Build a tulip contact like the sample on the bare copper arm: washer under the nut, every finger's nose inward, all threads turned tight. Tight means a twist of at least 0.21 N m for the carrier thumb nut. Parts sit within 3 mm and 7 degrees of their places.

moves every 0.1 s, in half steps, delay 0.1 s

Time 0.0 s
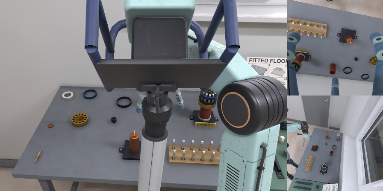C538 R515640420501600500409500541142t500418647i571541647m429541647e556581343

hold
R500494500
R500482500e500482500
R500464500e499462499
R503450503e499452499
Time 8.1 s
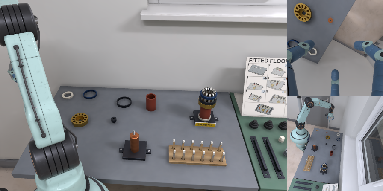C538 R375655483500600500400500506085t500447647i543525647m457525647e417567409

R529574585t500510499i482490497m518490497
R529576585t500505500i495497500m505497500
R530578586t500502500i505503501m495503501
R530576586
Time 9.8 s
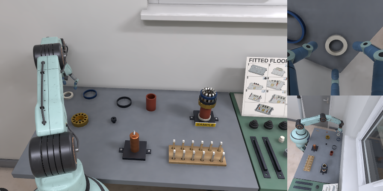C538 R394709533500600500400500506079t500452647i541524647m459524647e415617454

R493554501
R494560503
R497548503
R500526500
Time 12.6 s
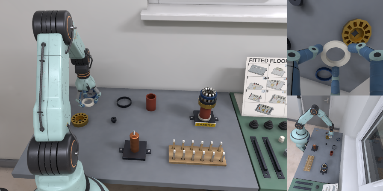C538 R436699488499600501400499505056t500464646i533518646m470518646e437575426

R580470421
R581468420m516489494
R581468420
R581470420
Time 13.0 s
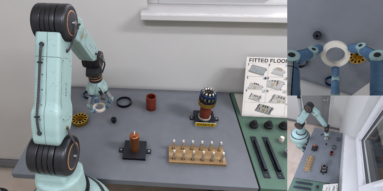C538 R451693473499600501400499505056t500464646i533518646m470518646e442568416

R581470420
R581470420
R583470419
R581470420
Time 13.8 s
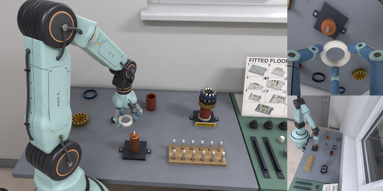C538 R486682437499600500400499505056t500464646i532518646m470517646e448558390

R535538468
R522546483500500497500
R510542493
R503528497
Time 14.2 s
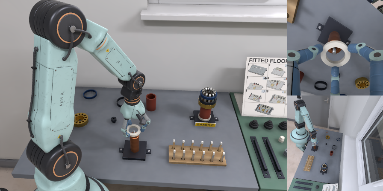C538 R491690433499600500400499505056t500464646i532518646m470517646e452560393

hold
hold
hold
R501502501
R504506502
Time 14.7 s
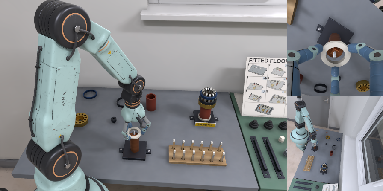C538 R491692432500600500400500505056t500464646i532518646m470517646e454561395

R504508502
R501508501
R500510500
R500512500
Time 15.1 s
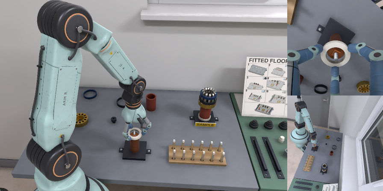C538 R492694433500600500400500505056t500464646i532518646m470517646e456561397

R500516500
R500520500
R500526500
R500532500
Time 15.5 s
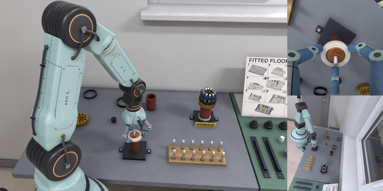C538 R492698433500600500400500505056t500464646i533518646m470518646e458563400

R500538500
R500540500
R500538500
R500534500
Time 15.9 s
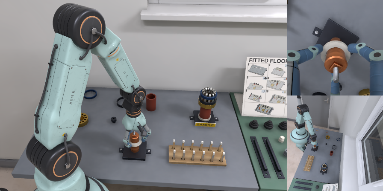C538 R492706433500600500400500505056t500464646i532518646m470518646e463567406

R500528500
R500522500
R500514500
R500510500
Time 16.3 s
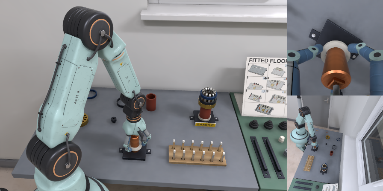C538 R492712433500600500400500505056t500464646i532518646m470518646e466570409

hold
hold
hold
Rt500508498i489493497m508494498
Rt500501500i499500500m501500500
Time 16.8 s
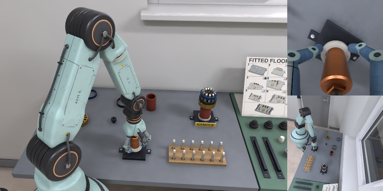C538 R492713433500600500400500505056t500464646i532518646m470518646e467570410

Rt500498500i502501500m498501500
Rt500496500i503502500m497502500
Rt500493500i505503500m494503500
Rm494503500
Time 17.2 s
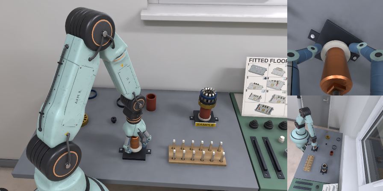C538 R492713433500600500400500505063t500460647i535520646m467519646e467570410

Rt500497500i502501500
hold
hold
hold
R500490500
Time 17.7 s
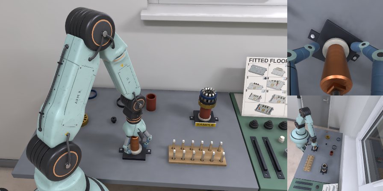C538 R492713433500600500400500505071t500456647i538522647m462522646e467570409

R500474500
R500448500
R499422499
R500406500
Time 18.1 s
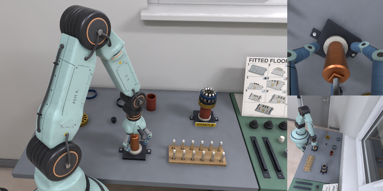C538 R492705433500600501400500505072t500456647i538522647m462522646e460564402

R501404504
R504418516
R507444531
R513472553
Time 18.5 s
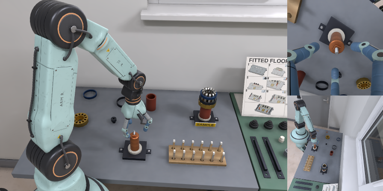C538 R493686435500600501400500505072t500456647i538522647m462522646e451559392

R519494577
R524508597
R528514610
R529516614
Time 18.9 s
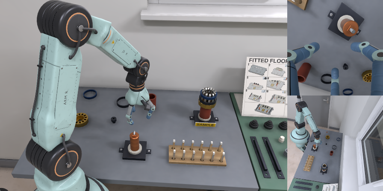C538 R496684450500600500400500505072t500456647i538522647m462522646e456563400

R529516617
R531516616
R531516616
R529516614
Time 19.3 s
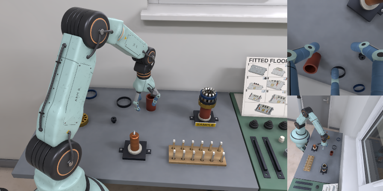C538 R503687475500600499400500505072t500456647i538522647m462522646e464573417

R528516610
R524518597
R521522579
R516524553
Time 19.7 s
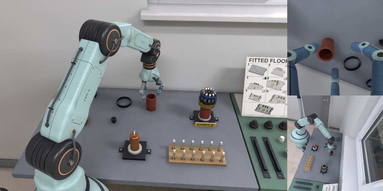C538 R509691498500600499400500505072t500456647i538522647m462522646e470588432

R509522530
R504514513
R500506503
hold
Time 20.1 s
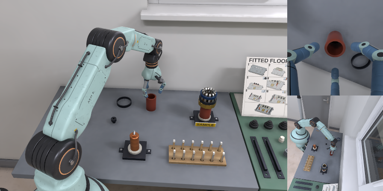C538 R511695506500600500400500505072t500456647i538522647m462522646e472596437

R500500500500500500500
hold
hold
hold
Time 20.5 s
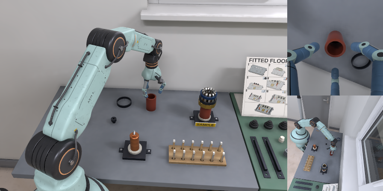C538 R511695506500600500400500506072t500456647i538522647m462522646e472596437

R500528500
R500554500
R500560500
R500546500
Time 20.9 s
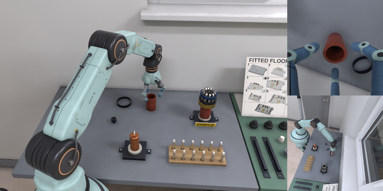C538 R511704506500600500400500505072t500456647i538522647m462522646e473600439

R499526499
R500510500
hold
hold
hold
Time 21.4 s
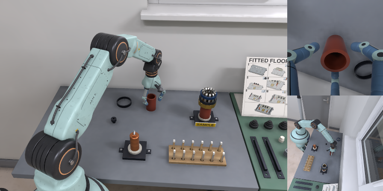C538 R511708506500600500400500505072t500456647i538522647m462522646e474602440

Rt500512500i490494500m510494500
hold
Rt500512500i489494500m510494500
Rt500503499i496498499m503498499
Rt500508497i490494496m509495497
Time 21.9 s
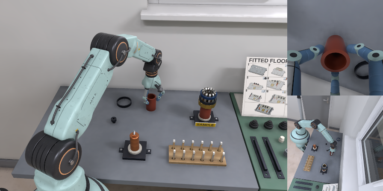C538 R511708506500600500400500505051t500467647i530517647m471517646e474602440

Rt500514495i482489493m517491494
Rt500516494i480488491m519489492
Ri481488492
R500492497
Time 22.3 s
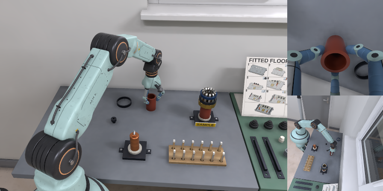C538 R511708506500600500400500505048t500468646i528517646m472516646e474602440

R499482496m519490493
R496468484
R491456467
R487450447
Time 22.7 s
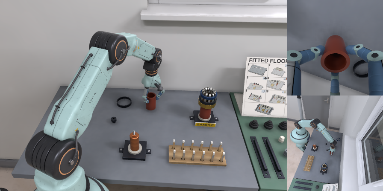C538 R511703504500600500400500505048t500469646i528517646m472515646e472596437

R482452427
R477452413
R474450404
R474448401
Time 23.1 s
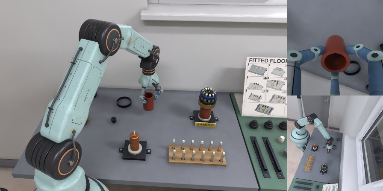C538 R506693487500600501400500505048t500469646i528517646m472515646e466579423

R474448401
R476448400
R474448401i482487492m519491492
R474448401
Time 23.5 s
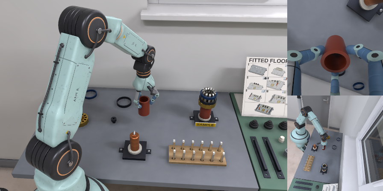C538 R501682466500600501400500505048t500469646i528517646m472516646e458566406

R474450401
R477452404
R478456411
R480472426
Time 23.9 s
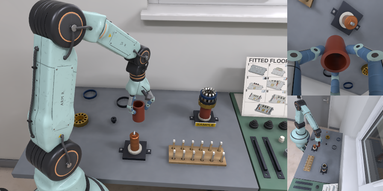C538 R495671445500600501400500505048t500469646i528516646m473516646e447558388

R484492441
R490516460
R495538477
R499546490
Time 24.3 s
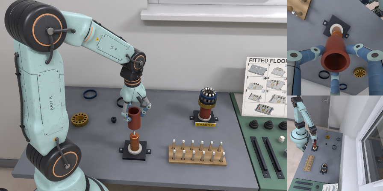C538 R492672433500600501400500505048t500469646i528516646m473516646e444557384

R502542496
R501526499
R499510499
hold
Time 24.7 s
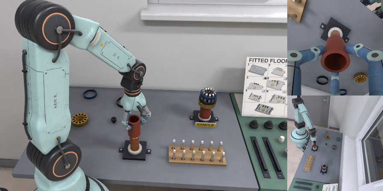C538 R492679432500600500400500505048t500469646i528516646m473516646e447557387

hold
hold
R501504501
R503508503
